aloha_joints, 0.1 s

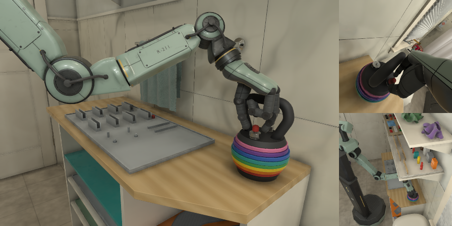R joints 70 30 85 -26 -84 38, 244 -658 152, -2 -5 -100, -37 -93 5, 14, tips 20 33 148, 20 80 150, 8 53 89, -13 48 80. Torso joints 642. Base. Camera -331 -515 345, 95 13 -29, 14 -99 1
[1.215, 0.524, 1.488, -0.446, -1.470, 0.656, 0.12, 0.020, 0.033, 0.148, 0.020, 0.080, 0.150, 0.008, 0.053, 0.089, -0.013, 0.048, 0.080, 0.642, 0.000, 0.000, 0.000]

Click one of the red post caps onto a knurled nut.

[1.216, 0.526, 1.484, -0.446, -1.468, 0.655, 0.08, 0.020, 0.037, 0.148, 0.021, 0.075, 0.150, 0.007, 0.052, 0.089, -0.013, 0.049, 0.079, 0.642, 0.000, 0.000, 0.000]
